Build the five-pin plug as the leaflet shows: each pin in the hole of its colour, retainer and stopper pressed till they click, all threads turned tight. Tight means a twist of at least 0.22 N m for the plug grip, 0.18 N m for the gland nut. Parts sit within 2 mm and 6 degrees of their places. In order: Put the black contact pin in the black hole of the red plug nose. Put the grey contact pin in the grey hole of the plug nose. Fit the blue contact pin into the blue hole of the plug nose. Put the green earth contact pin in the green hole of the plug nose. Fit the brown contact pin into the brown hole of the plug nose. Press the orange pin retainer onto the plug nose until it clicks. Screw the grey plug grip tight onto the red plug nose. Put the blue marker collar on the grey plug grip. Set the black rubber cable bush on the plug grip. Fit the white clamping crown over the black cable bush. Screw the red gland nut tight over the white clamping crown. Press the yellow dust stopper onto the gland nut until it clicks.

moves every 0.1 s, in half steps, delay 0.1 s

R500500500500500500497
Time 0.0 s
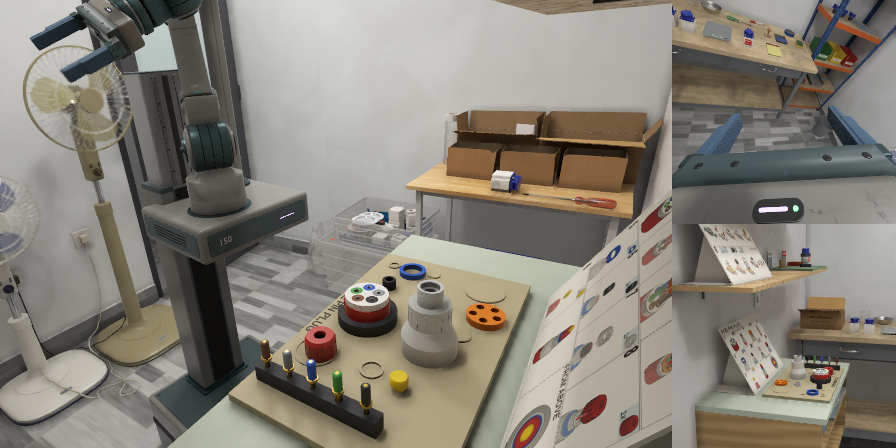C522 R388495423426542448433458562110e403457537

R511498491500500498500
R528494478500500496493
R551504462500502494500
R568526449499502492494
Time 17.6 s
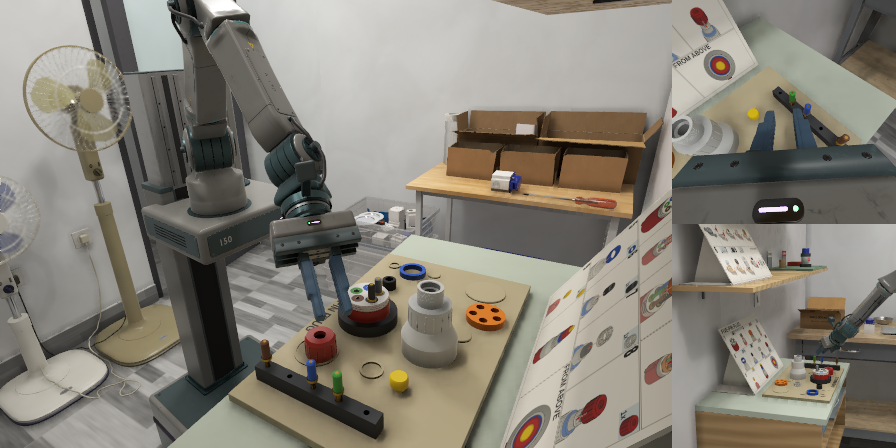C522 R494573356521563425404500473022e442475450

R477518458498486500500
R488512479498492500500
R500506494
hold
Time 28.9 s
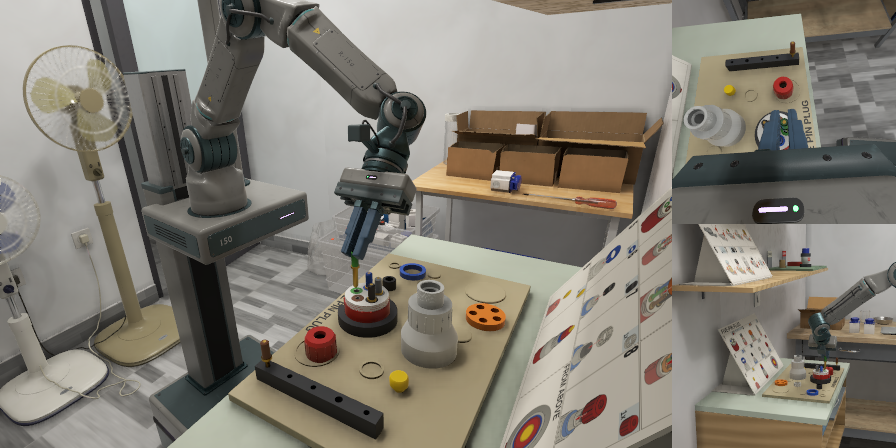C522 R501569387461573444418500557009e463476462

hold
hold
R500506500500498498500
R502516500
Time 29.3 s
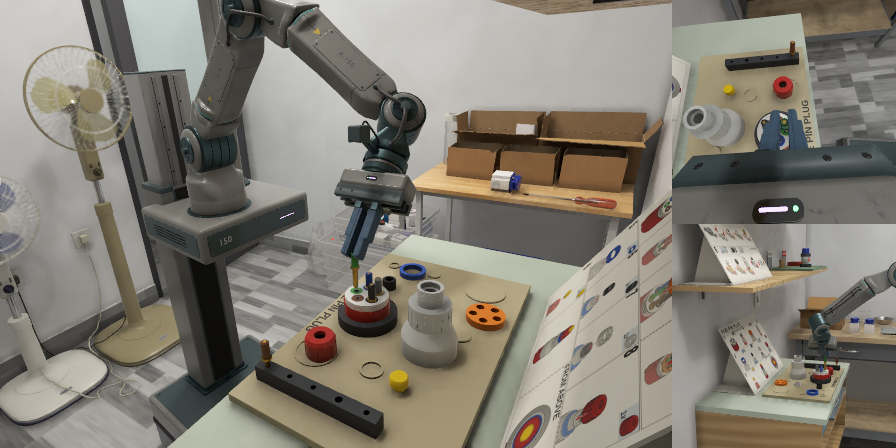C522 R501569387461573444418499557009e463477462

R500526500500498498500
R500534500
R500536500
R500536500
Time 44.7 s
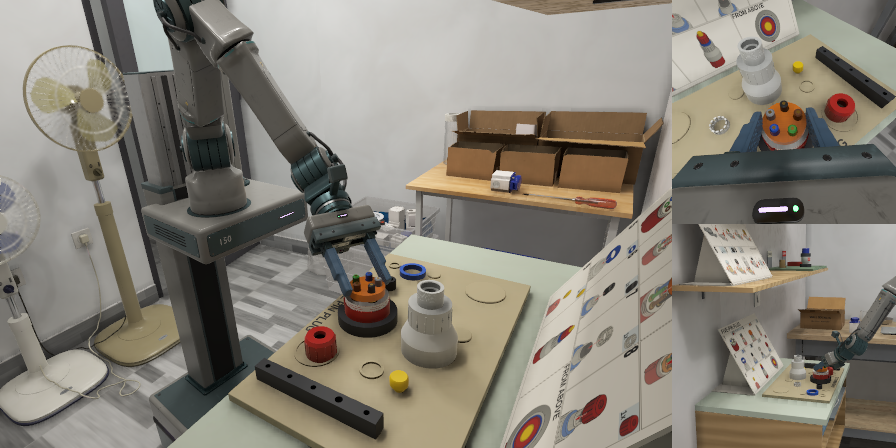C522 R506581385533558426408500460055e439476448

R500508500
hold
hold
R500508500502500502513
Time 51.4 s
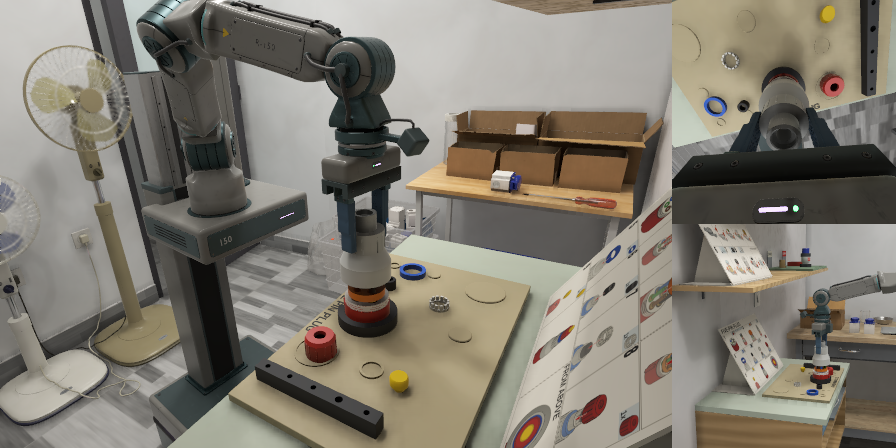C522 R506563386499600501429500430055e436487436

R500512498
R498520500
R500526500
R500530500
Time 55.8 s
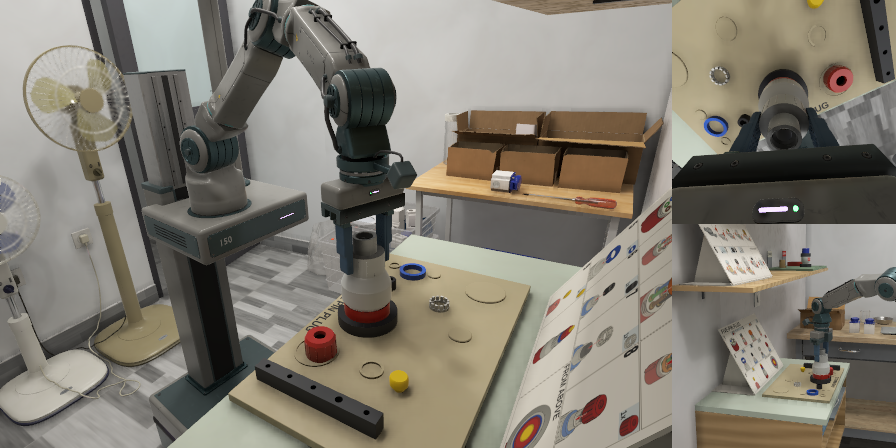C522 R505572386498600501416499446055e474484463

hold
hold
R500500500500500500511
hold
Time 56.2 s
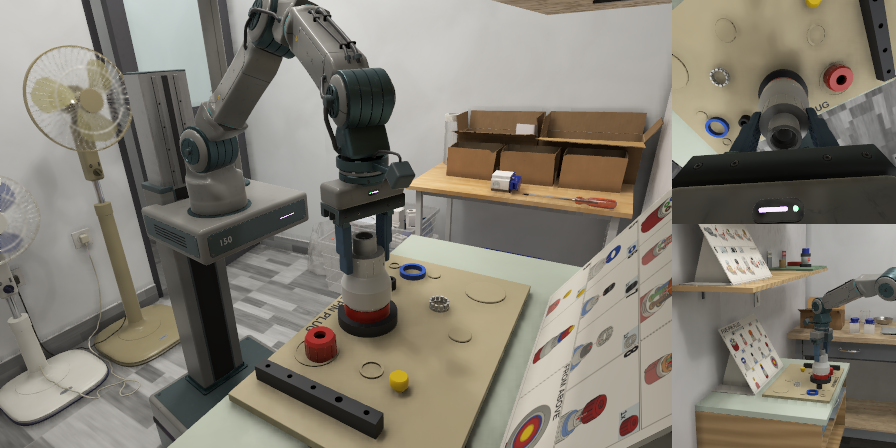C522 R505572386499600501415499447055e474484463

R500500500
hold
R500500500500492498500
R500500500500456500500
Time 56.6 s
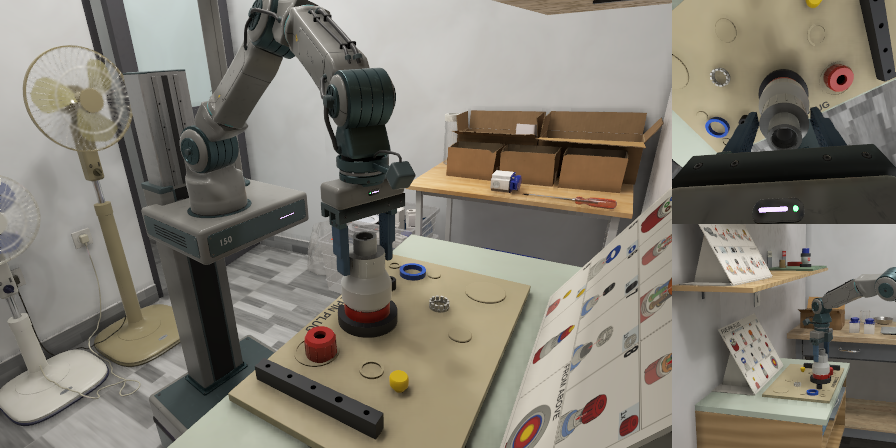C522 R505572386499600501415499447066e474484463

R498500500500414500500
R500500500500390500500
R500498500500386500500
R500498500500386500500
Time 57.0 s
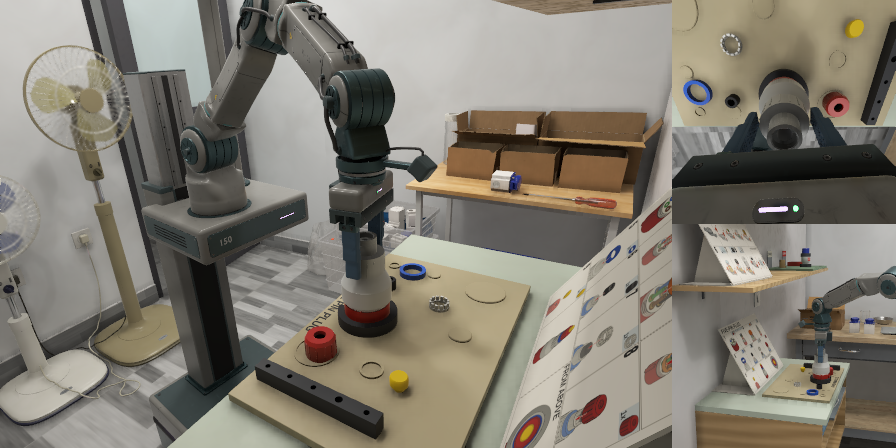C522 R505572386499600501451500413066e470483462

R498500500500386500500
R498500500500384500500
R500500498500384500500
R500500500500386500500
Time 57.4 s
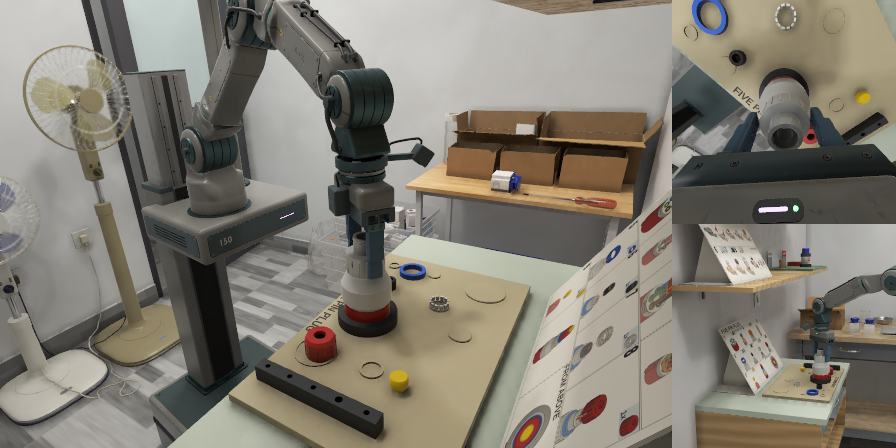C522 R505572386499600500530501404066e465481459

R500500500500386500500
R500500500500386500500
R500500498500386500500
R500500498500386500500
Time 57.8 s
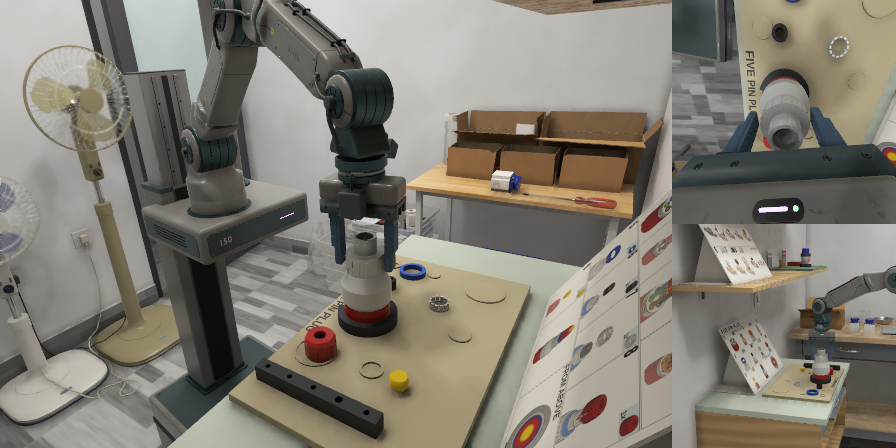C522 R505572386500600500590500456066e460480455

R500500500500384500500
R500500500500384500500
R500500500500386502500
R500500500500386502500
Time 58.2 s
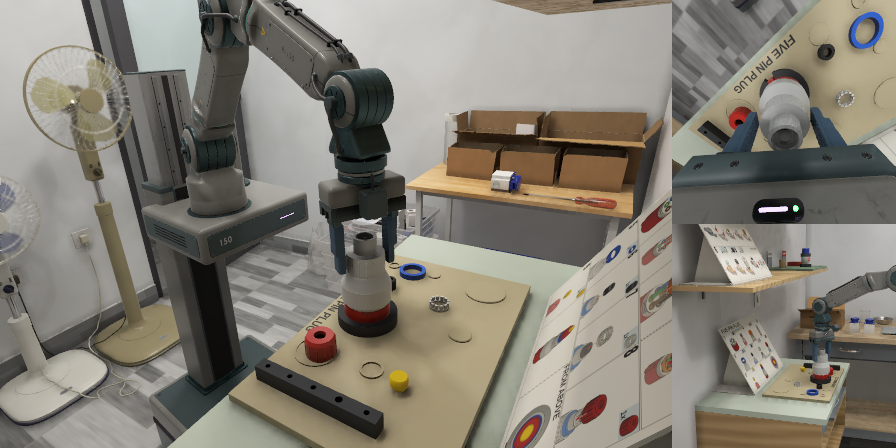C522 R505572386500600501589500545066e456480451

R500500502500386500500
R500500500500384500500e470504476
R500500500500384500500
R500500500500386500500
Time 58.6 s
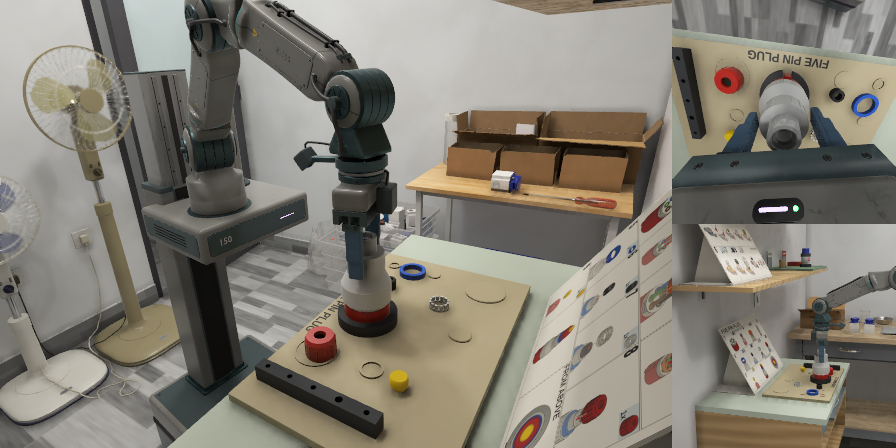C522 R505572386500600501529499596066e451481448

R500500500500386500500
R500500500500386500500
R500500500500386500500
R500500500500386500500
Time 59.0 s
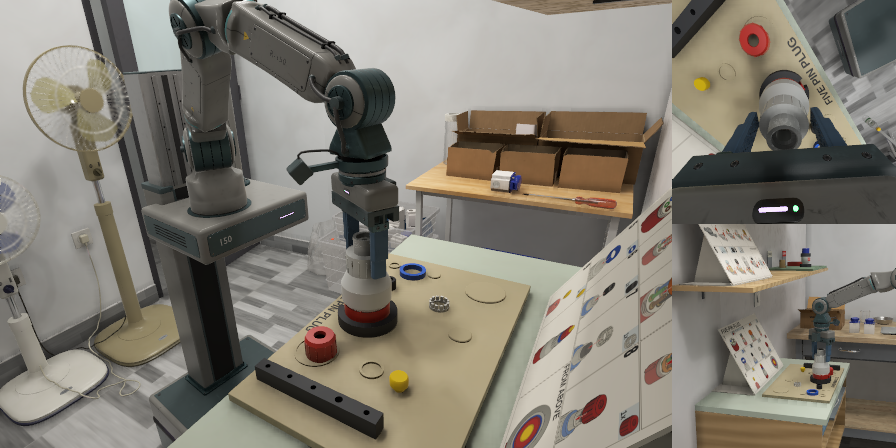C522 R505572386500600501450499587066e446483443

R500500502500384500500
R500500500500384500500
R498500500500386500500
R500500500500386500500
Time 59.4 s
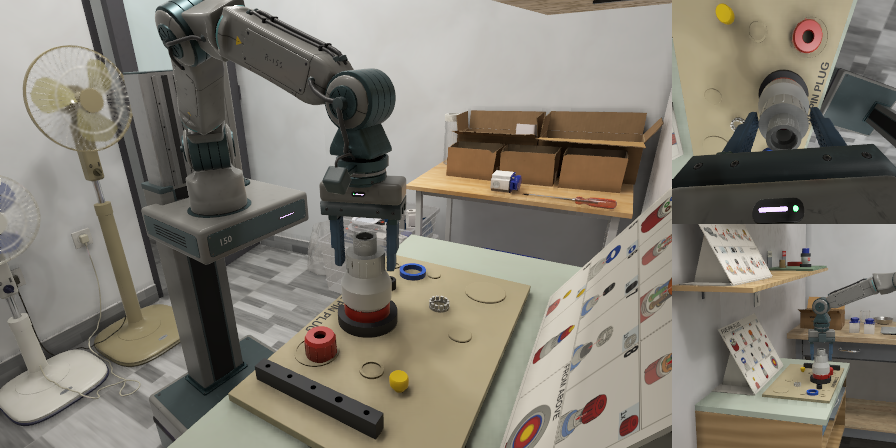C522 R506572386500600501403499523066e442485440

R500500502500386500500
R500500500500386500500e474520478
R498500500500392500500
R498502500500430500500
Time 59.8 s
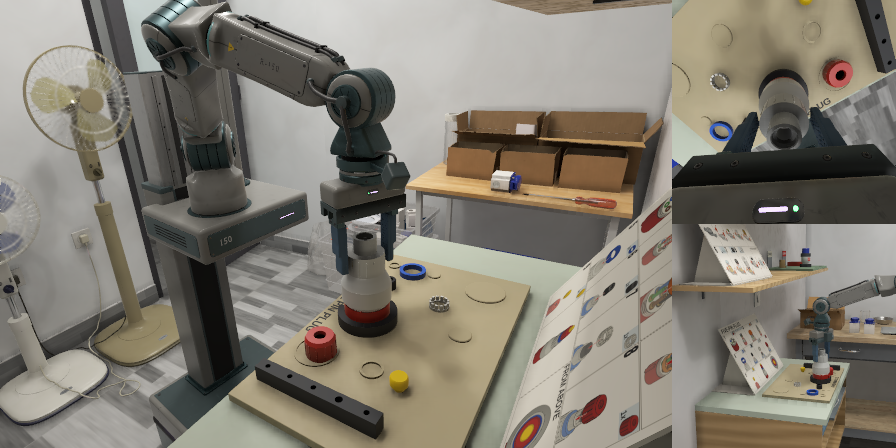C522 R505572386500600501416500446066e437488436

R500500500500472500500
hold
R500500500500500500478
hold
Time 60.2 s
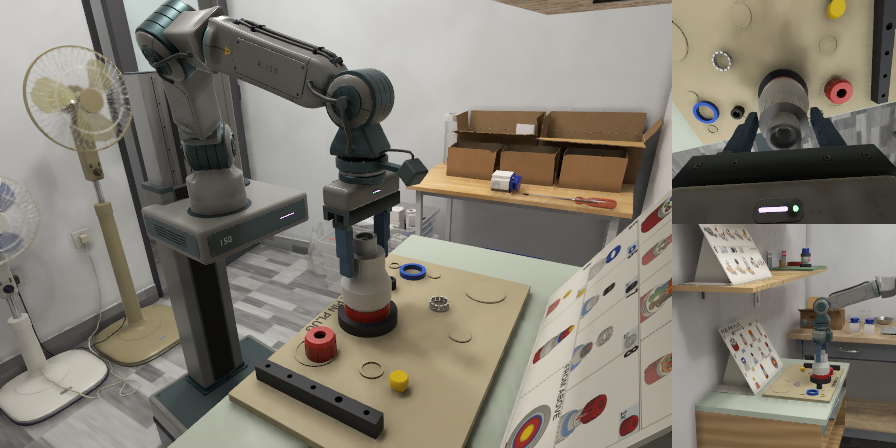C522 R505572386500600501430500429066e435490434

hold
hold
R500500500500508500500
R500500500500546498500
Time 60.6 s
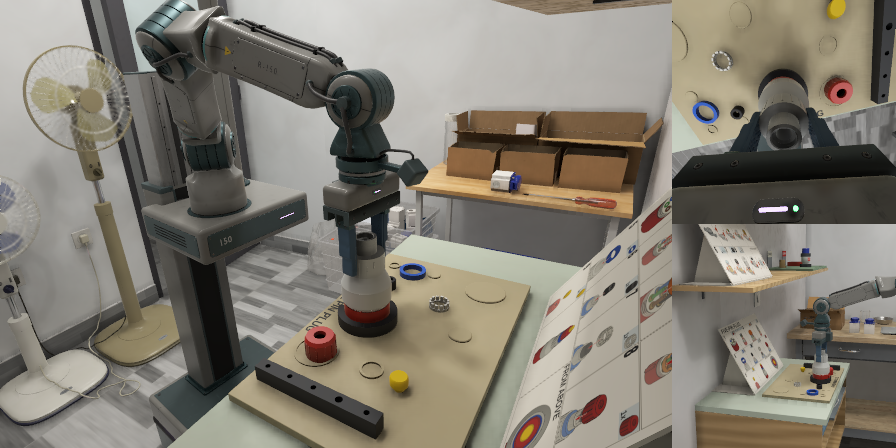C522 R505572386499600501430500429055e435490434

R500500500500588498500
R502500500500610500500
R502500500500614500500
R502500498500614500500
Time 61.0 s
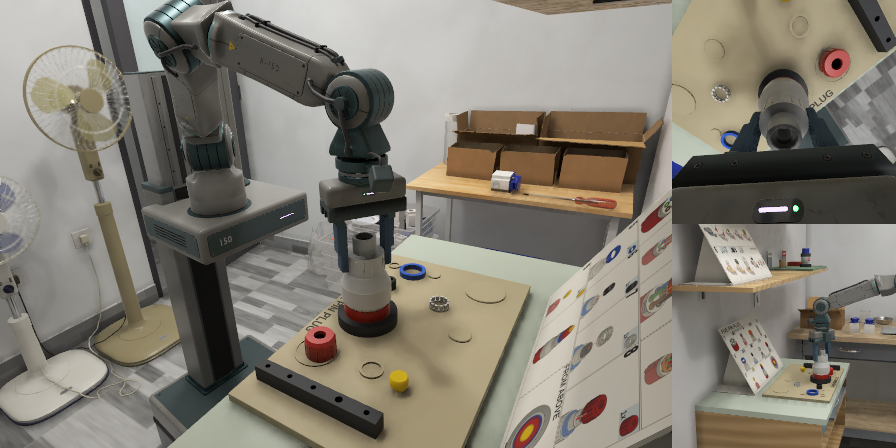C522 R505572386500600501404500472055e438487436

R500500498498616500500
R500500498498616500500
R500500498498614500500
R500500498498614500500
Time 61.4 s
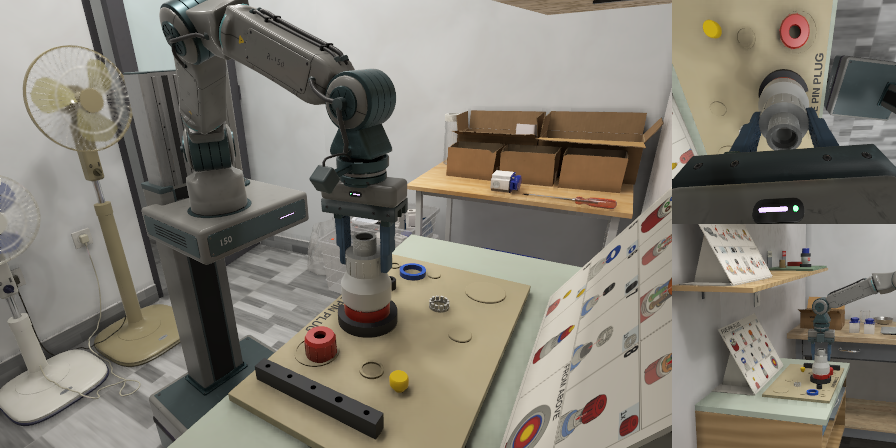C522 R506572386500600501419499559055e443484441

R500500498498614500500
R498500498498616500500
R498500498500616500500
R498500498500616500500
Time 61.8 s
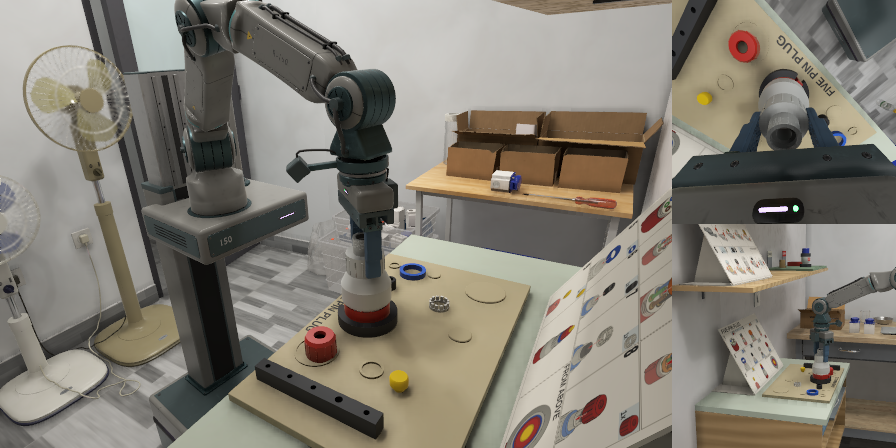C522 R506572386500600501477499597055e448482445

R498500500500614502500e519494517
R498500500498614502500
R498500500500614502500
R498500500500614502500
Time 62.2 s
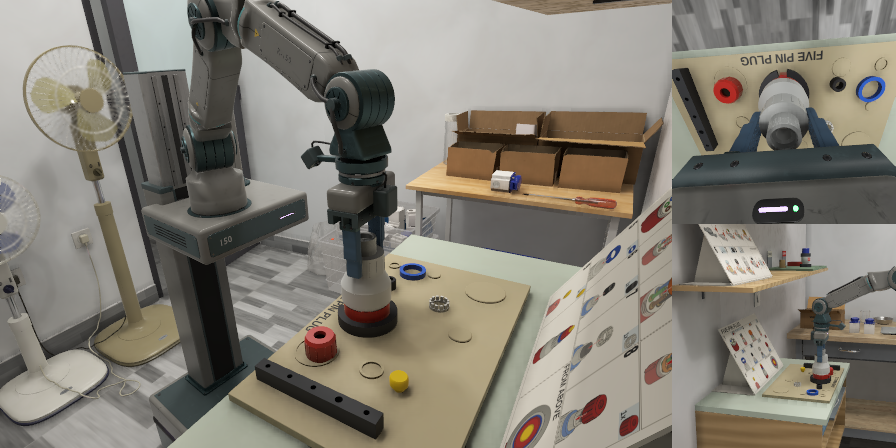C522 R506572386500600501555499583055e452481448

R498500500500616502500
R498500500500616500500
R498500500500614500500
R498500502500614500500
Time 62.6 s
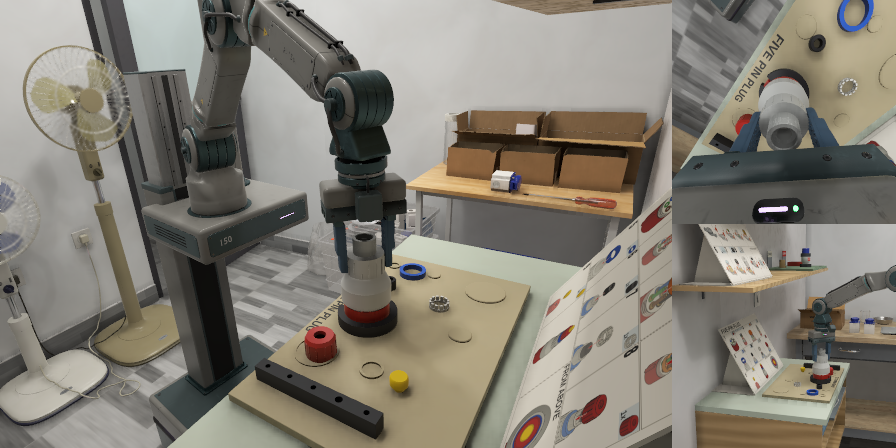C522 R505573386500600501600499506055e457480452

R498500502500614502500
R500500502500616500500
R500500502502616500500
R500500502500614500500
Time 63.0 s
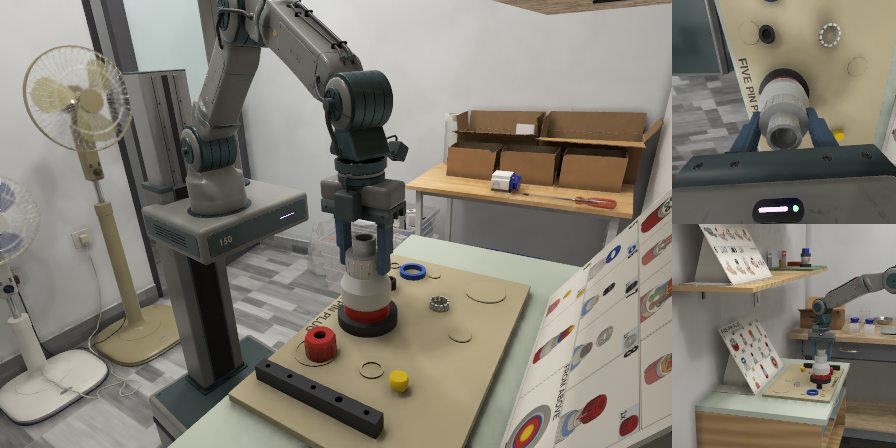C522 R505573386500600500573500432055e462480456

R500500502500614500500
R500500502500614500500
R500500500500614500500
R502500500500616498500
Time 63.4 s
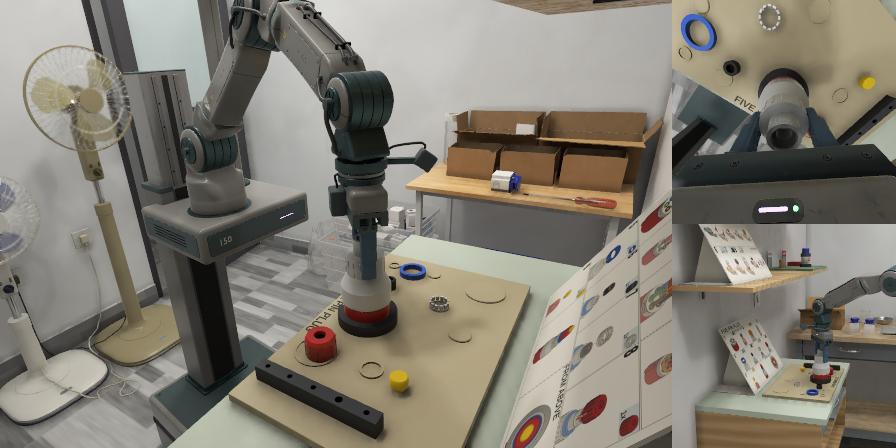C522 R505573386499600500501500400055e467482460

R502500500500616498500
R502500500500614498500e519508513
R502500500500606500500
R502500500500570498500
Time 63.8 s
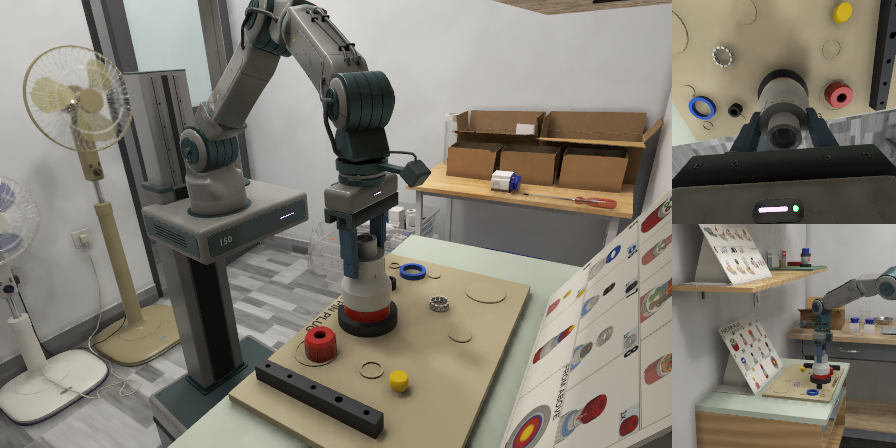C522 R505573386499600501428500431055e472484463

hold
hold
R500500500500500498500
R500500500500500498511
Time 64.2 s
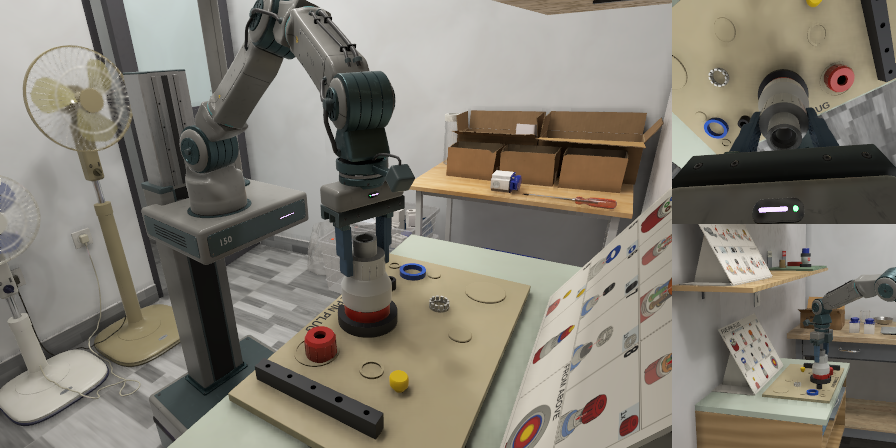C522 R505573386499600501415499447055e474485464

hold
R500500500500500500500
hold
R500500500500492500500
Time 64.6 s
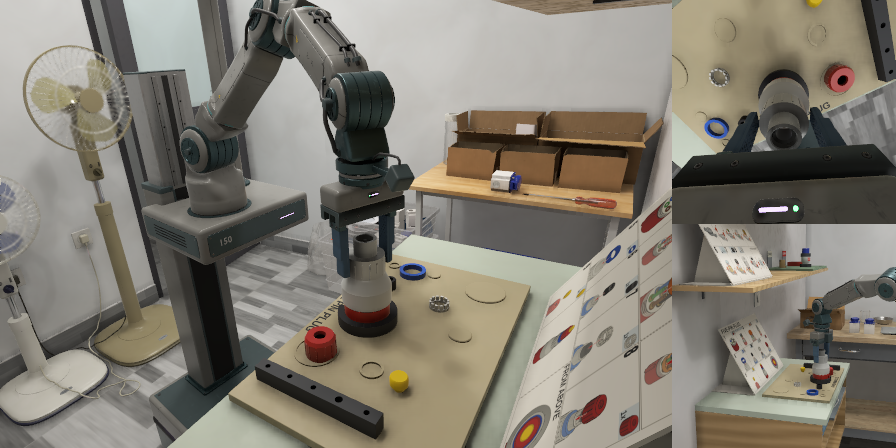C522 R505573386499600501415500447066e474484464

R500500500500456500500
R500500500500414500500
R498500500500390500500
R498498500500386500500
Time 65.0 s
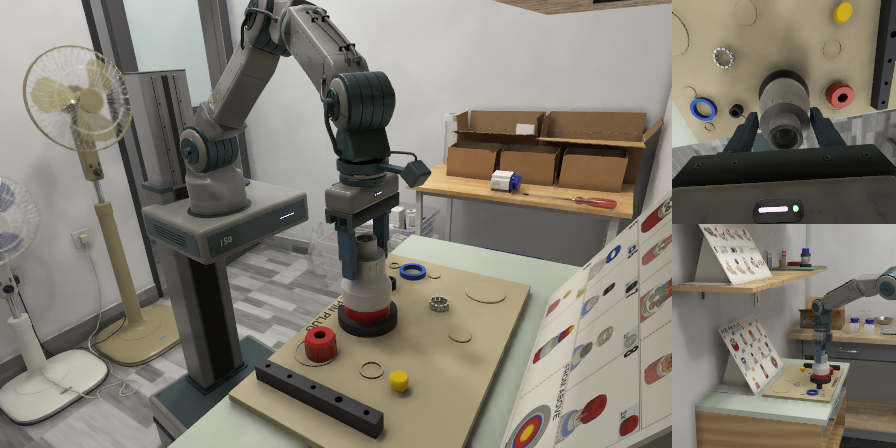C522 R506573386499600501442500418066e472484462

R498498498500386500500
R500500498500386500500
R500500500500384500500
R500500500500384500500
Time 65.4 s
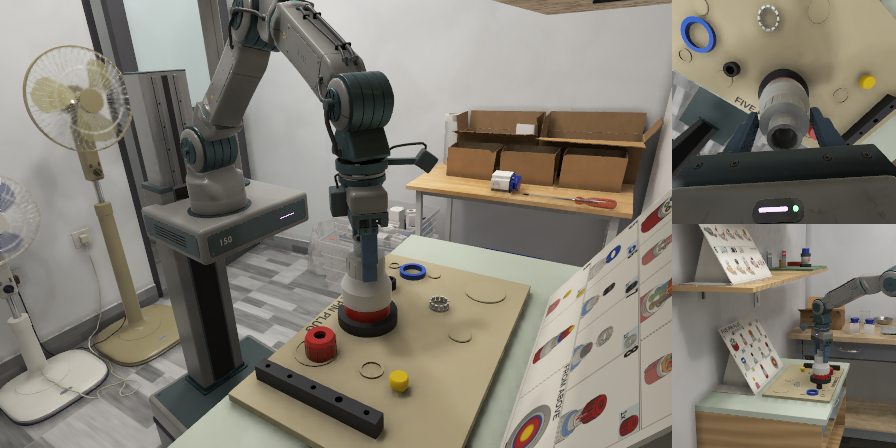C522 R505573386499600501520501402066e467482459

R500500500500386500500
R500500500500386500500
R500500500500386500500
R498500500500386500500
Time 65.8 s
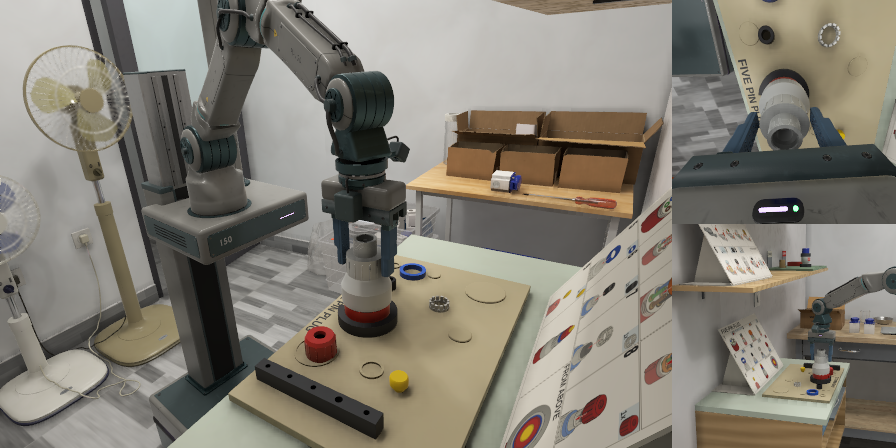C522 R505573386500600501585500447066e462481456

R500500498500386500500
R500500500500386500500
R500500500500384500500
R500500500500384500500e472502478
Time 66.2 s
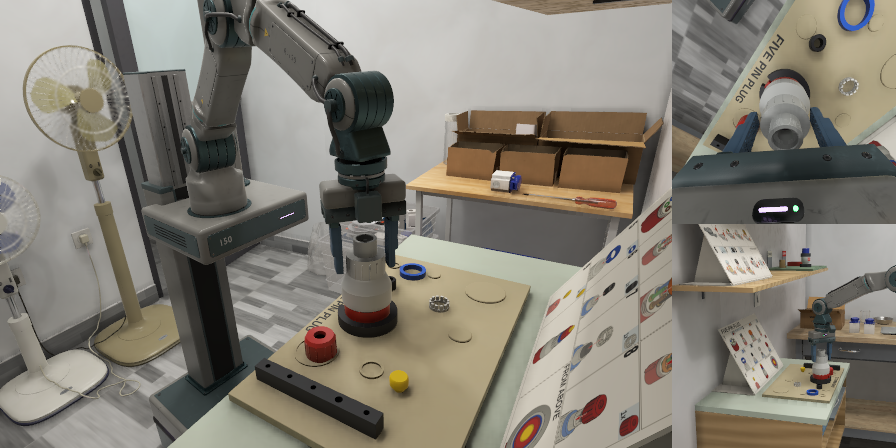C522 R505573386500600501597500525066e457480452

R500500500500386500500
R500500500500386500500
R502500500500386500500
R502500500498386500500
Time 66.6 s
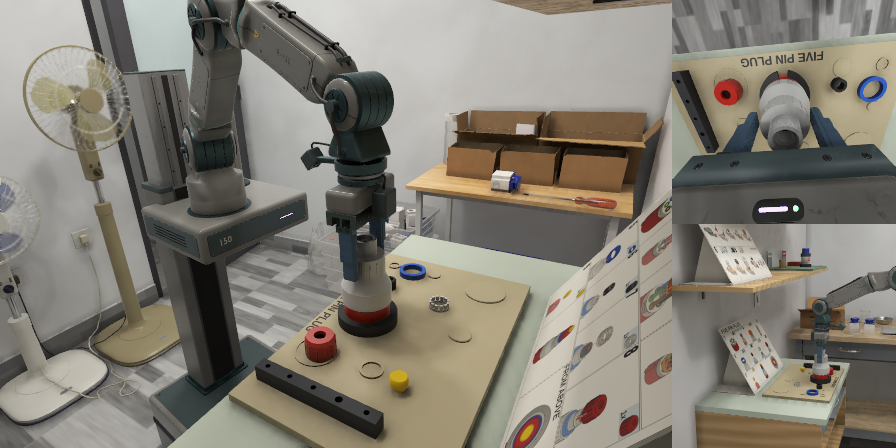C522 R505573386500600501548499588066e452481448

R500500500498386500500
R500500502500386502500
R500500500500386502500
R500500500500384500500
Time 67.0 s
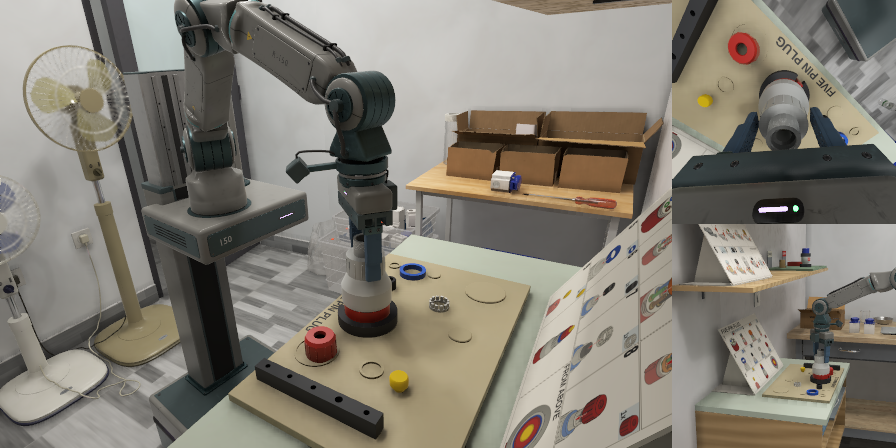C522 R506573386500600501469499595066e448482445

R498498500500384500500e470512478
R498500502500386500500
R500502500500386500500
R500500500500386500500
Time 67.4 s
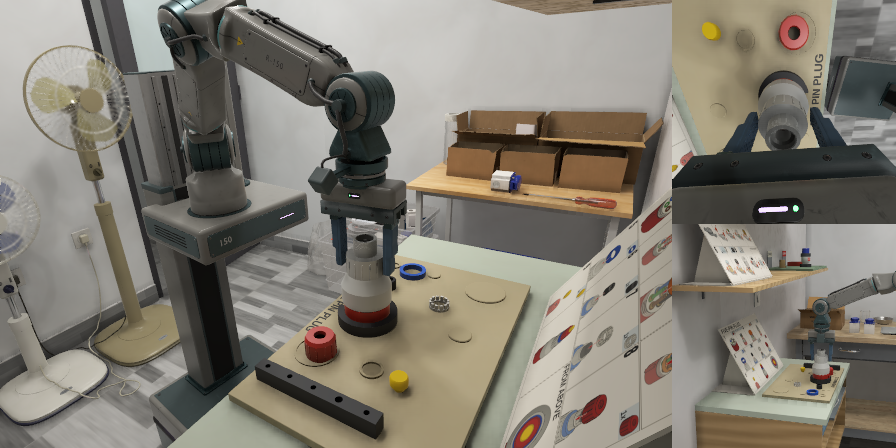C522 R505573386500600501410499543066e442485440

R500498500500386500500
R500500500500386500500
R500502500500386500500
R498500502500392500500
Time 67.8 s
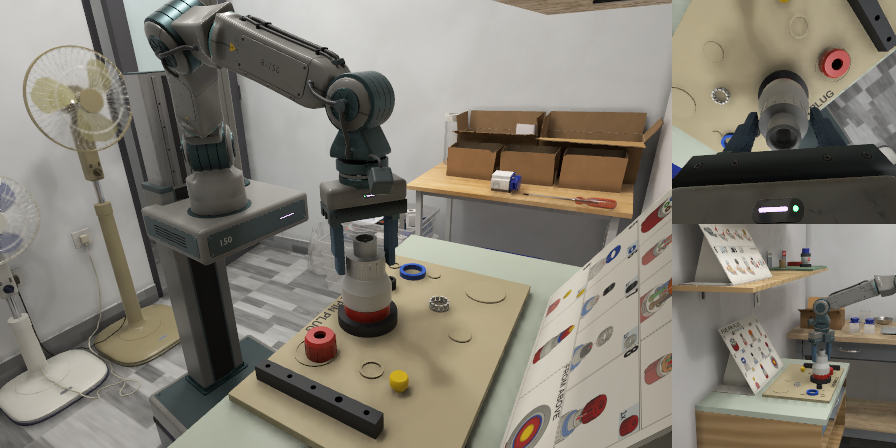C522 R505573386500600501404500473066e438488436

R500500502500430500500
R500500500500472500500
hold
R500500500500500500478
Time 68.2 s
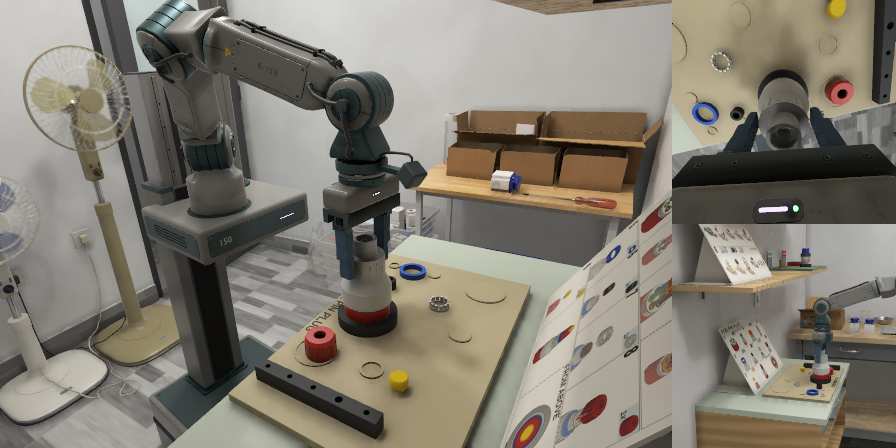C522 R505573386500600501430500429066e436490434

hold
hold
hold
R500500500500508500500
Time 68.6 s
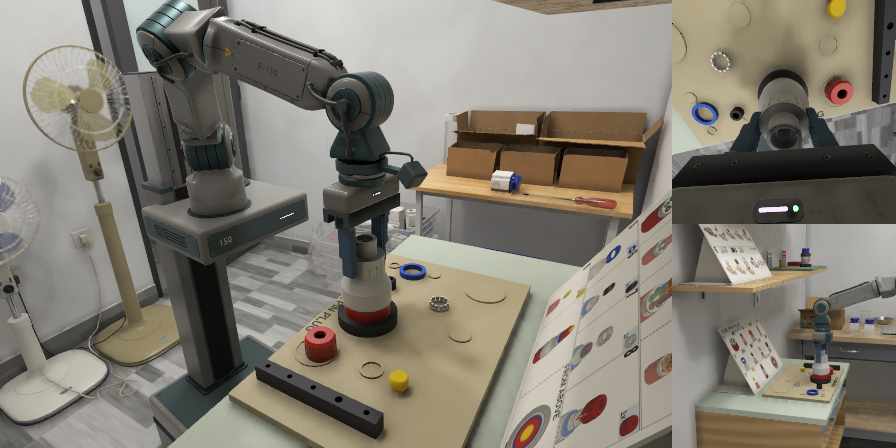C522 R505573386500600500430500429055e436490434

R500500500500544500500
R500500500502584500500
R500500500500606500500
R500500500500612500500e515486515
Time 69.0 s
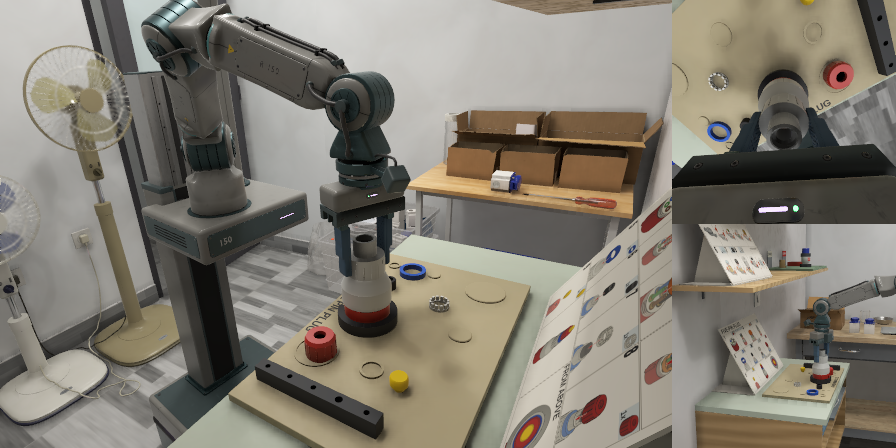C522 R505573386500600501412500453055e437488436

R500500500500612500500
R500500500500612498500
R500500500500610500500
R502500498500610500500
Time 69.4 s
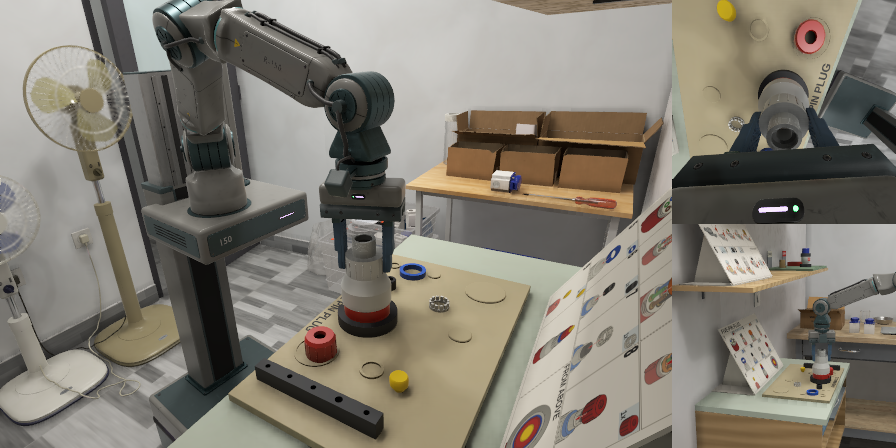C522 R505573386500600501404500529055e441485439

R500500498500612500500
R500500498498612500500
R500500498498612500500
R500500498498610500500
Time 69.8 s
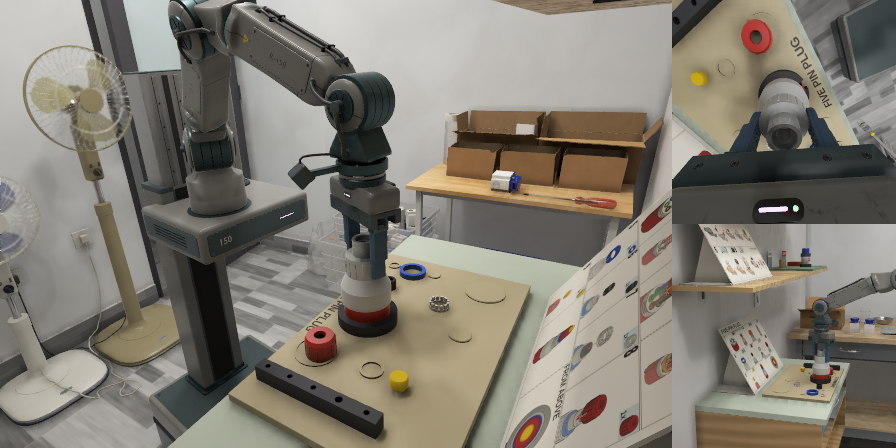C522 R506573386500600501462499593055e446483443

R498500498500610500500
R498500498500612500500
R498500498498612502500
R498500500498612502500
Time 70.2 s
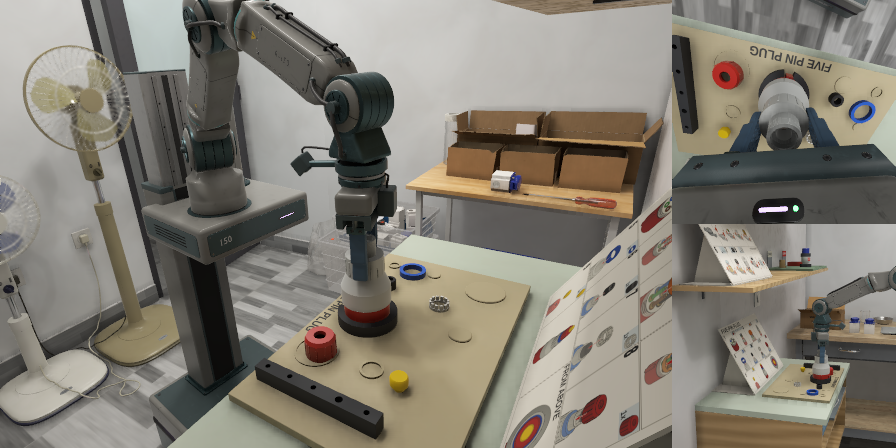C522 R506573386501600502530498595055e450482447

R498500500498610502500
R498500500500610500500
R498500500500612500500
R498500500500612502500
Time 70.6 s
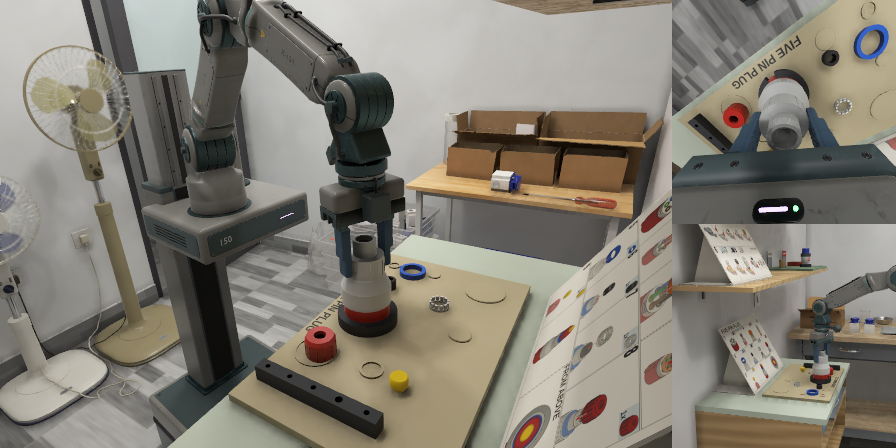C522 R506573386501600501589499546055e455481451

R498500500500610502500
R498500500500610502500
R498500500500612500500
R498500502500612500500e519502515
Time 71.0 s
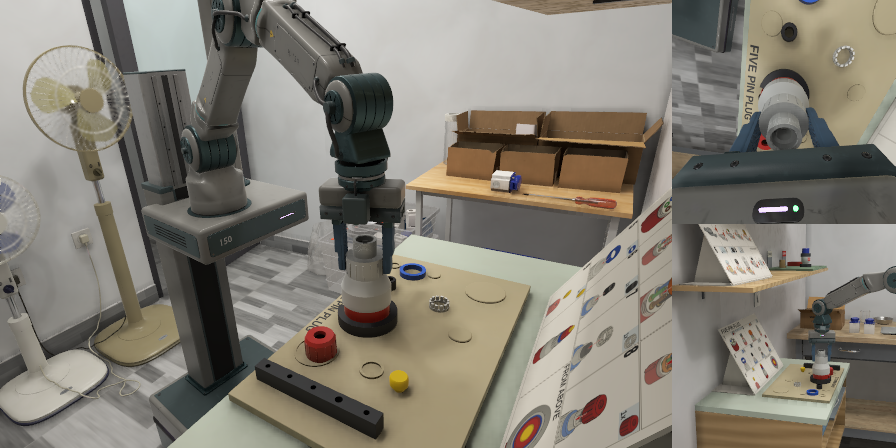C522 R505574386500600501592500460055e460481454

R498500502500612502500
R500500502500610502500
R500500502500610500500
R500500502500612500500
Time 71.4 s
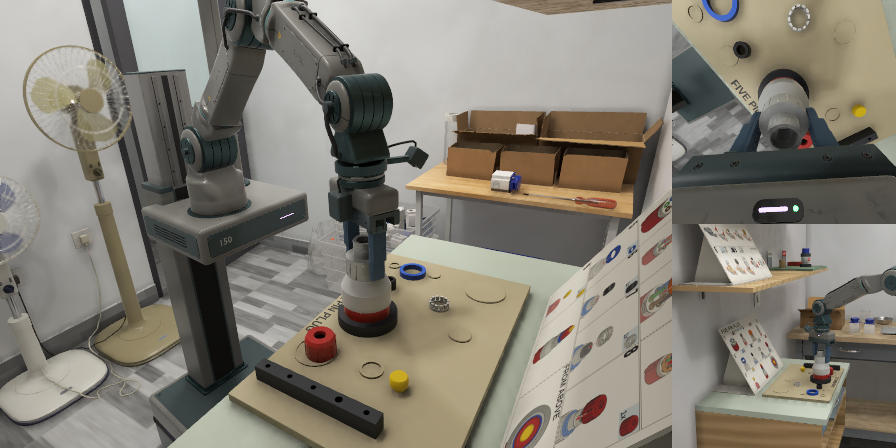C522 R505574386500600500545500411055e464481457

R500500502502612500500
R502500500502612500500
R502500502502612500500
R502500500500606500500
